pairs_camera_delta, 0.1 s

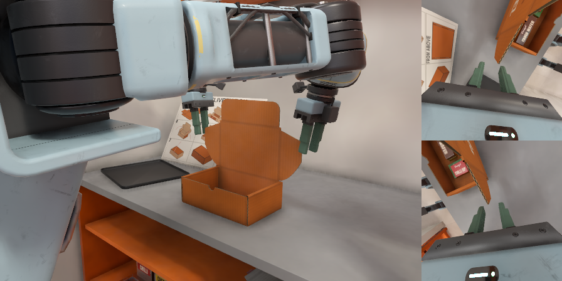R 241 17 827, -13 94 31, 79 -9 61, 31. L -29 -33 1082, 12 99 5, -56 11 -82, 33. Base. Camera 361, -1 -98 -20

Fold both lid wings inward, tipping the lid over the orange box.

R: position x=-26 y=-4 z=+20 rotation rx=+0.6 ry=-0.3 rz=-1.0 grip=-18 | L: position x=+20 y=+4 z=-26 rotation rx=+1.0 ry=+0.2 rz=-1.2 grip=-20
